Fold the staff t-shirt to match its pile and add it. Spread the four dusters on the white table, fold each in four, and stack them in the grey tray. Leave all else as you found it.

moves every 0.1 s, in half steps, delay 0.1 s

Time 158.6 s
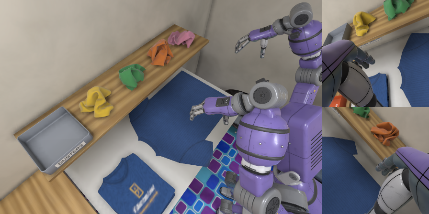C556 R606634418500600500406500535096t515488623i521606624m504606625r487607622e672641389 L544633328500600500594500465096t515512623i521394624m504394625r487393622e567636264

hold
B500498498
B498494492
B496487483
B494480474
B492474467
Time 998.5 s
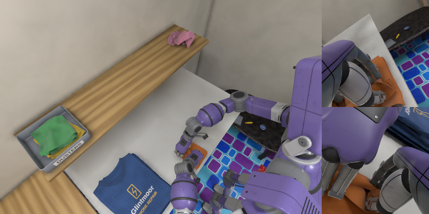C556 R535754338513599506433514427028t515525624i521569625m504568625r487567622e608691387 L552753324515598510438517423028t515475624i521431625m504433625r487434622e527693231

Lr500498500
R500500500497500503500 L501500499497500503500m500501500
R499498501494502506500 L501500499494500506500i500501500
R497500500493502507500 L499500499494500506500
R496500498493500507500 L497500497493500504500
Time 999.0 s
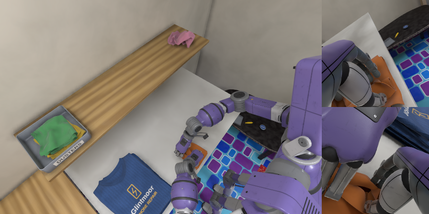C556 R535754338512599504432511427031t515524624i521570625m504570625r488570622e609691387 L553753323513599508438514423030t515476624i521430625m504430625r488430622e526692231

R496500496493500507500 L497500494493500504500
R493500496493500507500 L495500491493500507500
R490500490493500507500 L492500488493500507500
R486500486493500507500 L489500483493502504500
R482502481494502506500 L486500480493502504500
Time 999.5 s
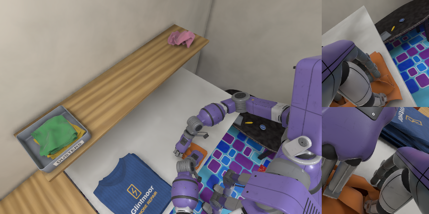C556 R533754336505600498432502427031t515524624i521570625m504570625r488570622e611693387 L551753321508600502438507422030t515476624i521431625m504430625r488430622e526691232

R481502480493502507500 L482502478494500506500
R481502480493500507500 L482502478493500507500
R482500481493500507500 L484500477494500506500
R482498481e488498490 L485498478496500504500
R483496483 L485496481
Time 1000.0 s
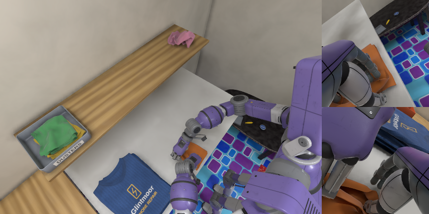C556 R528754331500600492431494427031t515524624i521570625m504570625r488570622e610696384 L547754316503600496437499422030t515476624i521431625m504430625r488430622e525689229

R486490486 L489490486
R490484490 L492482488
R494470494 L497472494
R499462501 L500464500
R503458509 L504458504
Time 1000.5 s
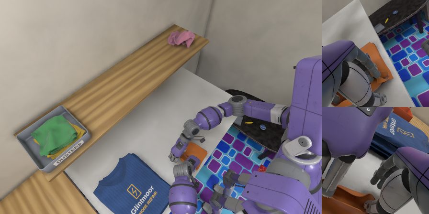C556 R525750328499600491431493428031t515524624i521570625m504570625r488570622e606694383 L544750312502600495437498422030t515476624i521431625m504430625r488430622e525685226

R507460510 L510460507
R506476506 L507474504
R503490503 L503490503
hold
hold
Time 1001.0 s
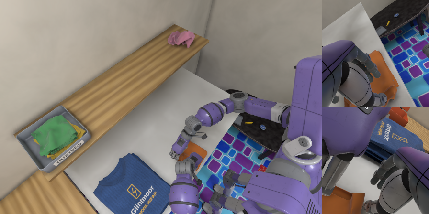C556 R526743329499600491431493428031t515524624i521570625m504570625r488570622e607691386 L546742313502600495437498422030t515476624i521431625m504430625r488430622e524683226

hold
hold
R503496511500506500500 L496496496500496500500
R506492527501514499500 L490492493501488499500
R513484546501522499500 L485488490501482499500
R517480556501528499500 L480486488501476499500
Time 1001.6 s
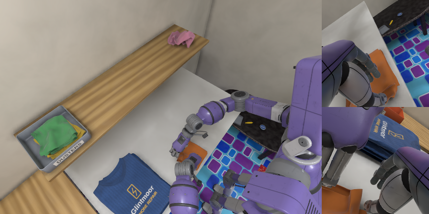C556 R527741333499600492427494432031t515524624i521570625m504570625r488570622e609691387 L544741312503600496441499419030t515476624i521431625m504430625r488430622e524681224

R520482559501532499500 L478484488500474500500
R523484556502534496500 L476486489501472499500
R527490549502532496500e542490529 L480490494501472499500
R529492547501532499500 L482494498501472499500
R533496543501530499500 L483496502501472499500
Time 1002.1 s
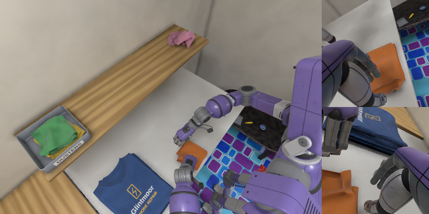C556 R533737347499600493411496455031t515524624i521570625m504570625r488570622e619688395 L539738310505600498462500407030t515476624i521431625m504430625r488430622e526676218

R534500542499530499500 L483498505501468499500
R534500539499528499500 L483498505500468500500
R536502538500528500500 L481498509500468500500
R534500536500528500500 L480498511503468500500
R536502535500528500500 L478500512503466500500
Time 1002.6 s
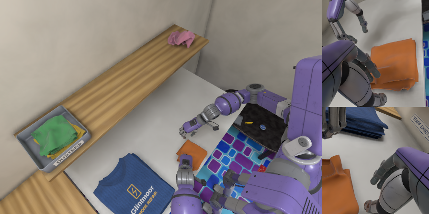C556 R542737357497600494402496481031t515524624i521570625m504570625r488570622e632689400 L534737312506600500489501401030t515476624i521431625m504430625r488430622e527674215

R536500535500528500500 L477500514501468501500
R537500531499528499500 L477498516500468500500
R539500529499528499500 L477498516501468499500
R540500528500530500500 L474500516501466499500e497512511
R542502524500528500500e541498502 L474500519503468500500
